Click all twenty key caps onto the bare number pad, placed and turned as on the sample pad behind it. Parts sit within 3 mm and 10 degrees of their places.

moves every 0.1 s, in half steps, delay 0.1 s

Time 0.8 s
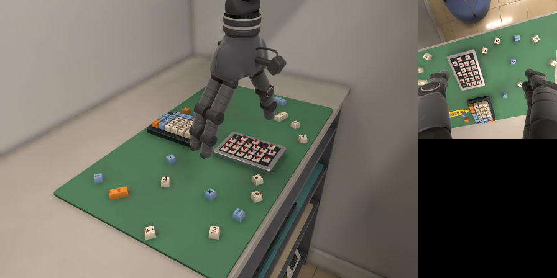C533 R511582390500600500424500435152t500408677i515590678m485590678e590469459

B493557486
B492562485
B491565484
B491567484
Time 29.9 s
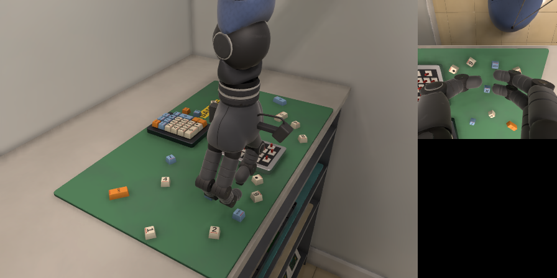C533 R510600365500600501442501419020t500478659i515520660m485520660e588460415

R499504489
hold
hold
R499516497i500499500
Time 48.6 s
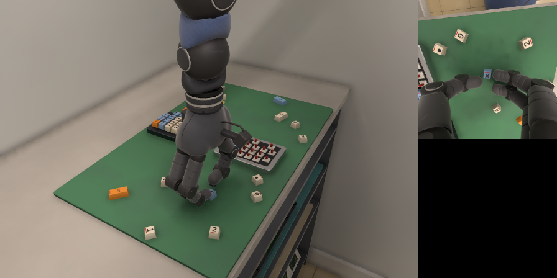C533 R497608375500600500435500424017t500480658i515519660m485519660e581468416

Rt500501500i500499500m500499500
R499498497t500500501i500500501
Rt500502501i500497501m500497501
Rt500504501i500495501m500496501
Rt500505500i500495500m500496500
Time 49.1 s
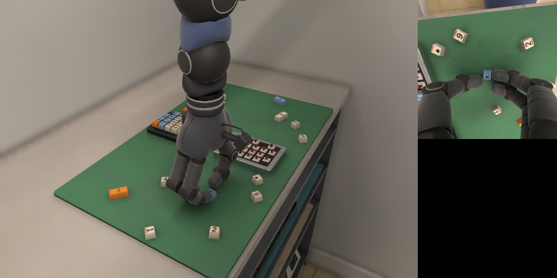C533 R497608375500600500435500424015t500481659i515518660m485518660e581468416

Rt500504500i500494500m500495500
Rt500499500i500499499m500495500
Rm500495500
Rm500495500
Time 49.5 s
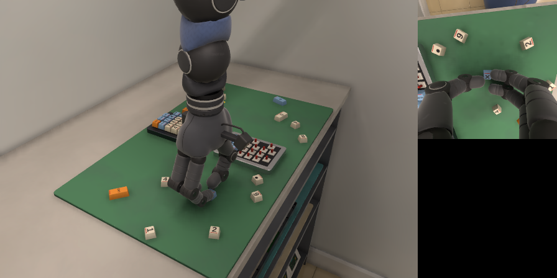C533 R497608375500600500435500424007t500484660i515514661m485512660e581468416

Rt500502499i500498499m500500499
Rt500504498i500497499m500500499
Rt500506497i500495498m500499498
hold
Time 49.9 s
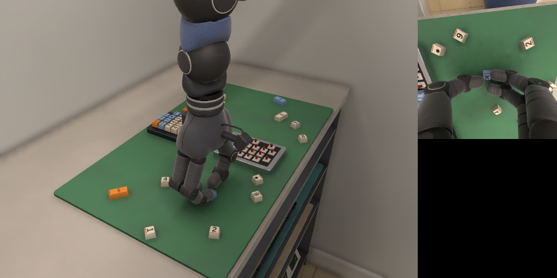C533 R497608375500600500435500424006t500483659i515514661m485509659e581468416

R499488497i500493497m500498499e504492499
R499476497e509484499
R499454496e517472499
R501440498e518462496
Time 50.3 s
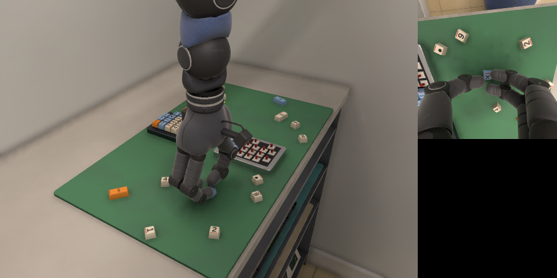C533 R497604375500600500435500424005t500484659i515515661m485508658e583464415

R499456497500500500500e512474496
hold
hold
hold
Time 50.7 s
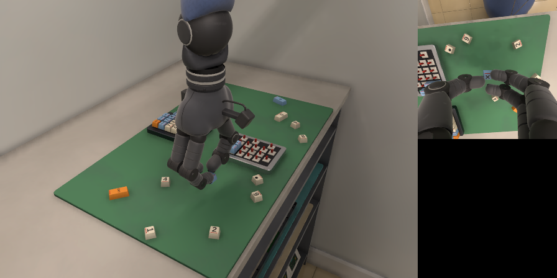C533 R497597375500600500435500424005t500484659i515515661m485507658e584460414

hold
hold
R513496525500498500500
R525496557500496500500
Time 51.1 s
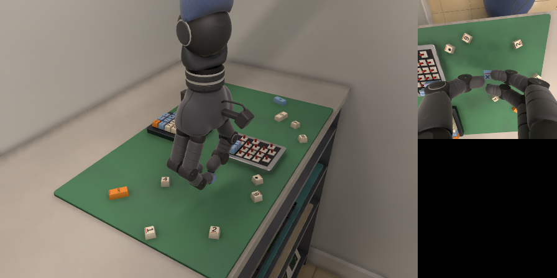C533 R497597375500600500435500424005t500484659i515515661m485507658e584460414

R535498579500496500500e559498513
R539498591500494500500
R542496596500492500500
R542498596500494500500
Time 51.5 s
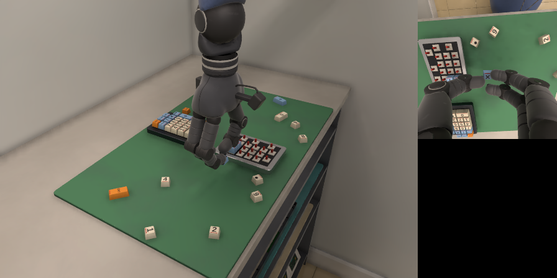C533 R506597394500600500438499421005t500484659i515515661m485507658e601460418

R537504586503494499500e548502507
R530508569t500505498i500492495e532502504
R519506544503498499500e520506504
R511502525502498501500e511508504
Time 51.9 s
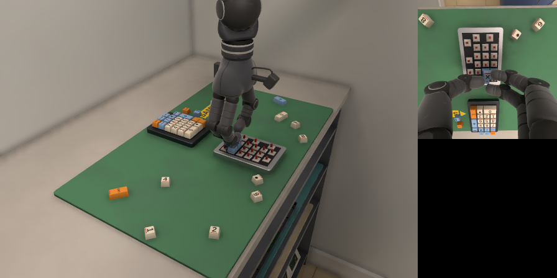C533 R513599412500600500441500419005t500484659i515515661m485507658e609461419

R504500508
hold
hold
R499496497
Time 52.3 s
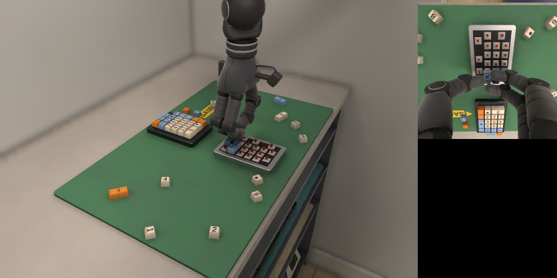C533 R514599414500600500442500418005t500484659i515514661m485507658e610461420

R499498497
R499502497500496500500
R499506496500494500500
R499508496
R499508497
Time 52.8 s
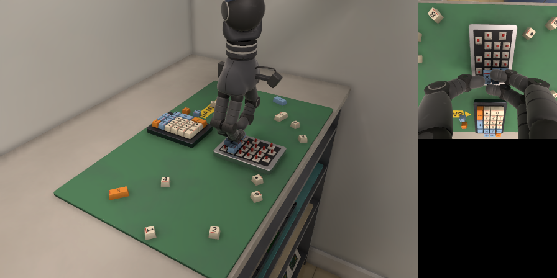C533 R514600414500600500444500417005t500484659i515514661m485507658e610461420

R499506497
R499504497t500504498i500494497
Rt500501499i500498499
Rt500499500i500501500m500501500
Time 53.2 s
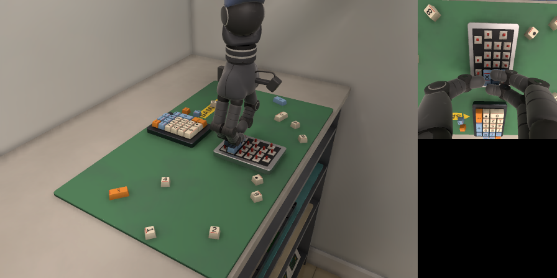C533 R514602414500600500444500417005t500484660i515514661m485507658e609463420

Rt500498500i500502500m500502500
Rt500496500i500504500m500504500
Rt500496500i500504500m500509501
Rt500498499
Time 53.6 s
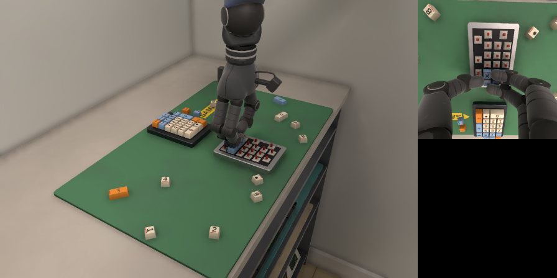C533 R514602414500600500444500417008t500482660i515516661m485509658e609463420

Rm500507501
Rm500503501
Rm500502501
Rt500498500i500502500m500503501
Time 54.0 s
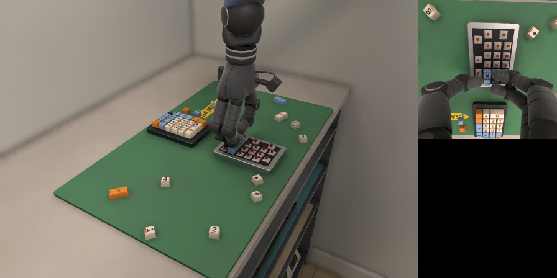C533 R514602414500600500444500417016t500480658i515519661m485518660e609463420

R499490496
R499484496
R499486497
hold
hold
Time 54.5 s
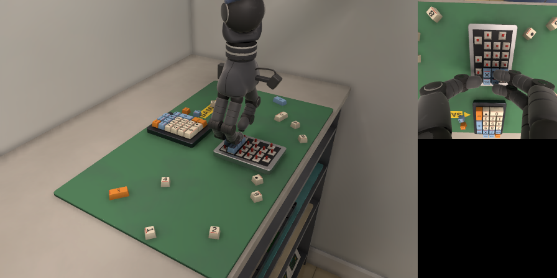C533 R514600414500600500444500417020t500478658i515520661m485520660e609462420

hold
R498498480494498504500
R497500465489498507500
R498508474490500505500
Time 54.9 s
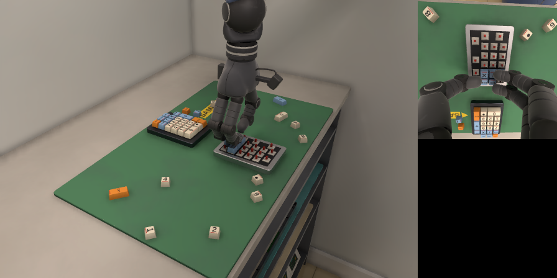C533 R514601412498600497445496417020t500478658i515520661m485520660e611462420

R497512491e505512504
R497514497
R497514497
hold
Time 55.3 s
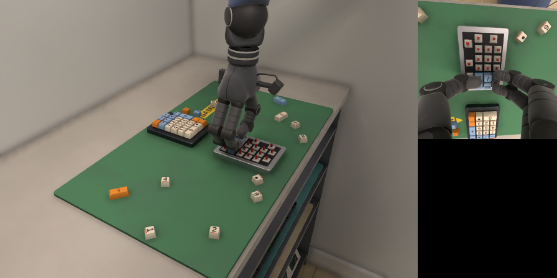C533 R513603410496600494445493417019t500479657i515521661m485520660e612464421

Rt500499503
hold
Rt500499504
R499508496500500500500
R499492496503500499500t500498504
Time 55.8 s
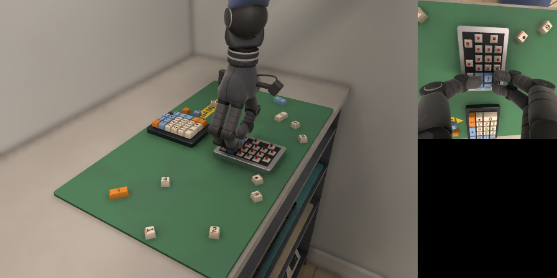C533 R513603410496600495445494417019t500479657i515521660m485520660e612465421

R498474499506496496500t500498504
R497472522508476496500
R495480547508452496500t500500499e477466488
R495490568505436497500t500501498e471460484
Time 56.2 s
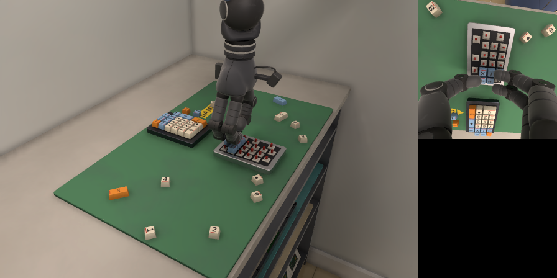C533 R513599414499600499456499410021t500477661i515521660m485520660e609461419

R491496577502428501500e475470487
R495498580500424500500e477486492
R496498583500422500500e475488492
R493496584502420501500e470488490
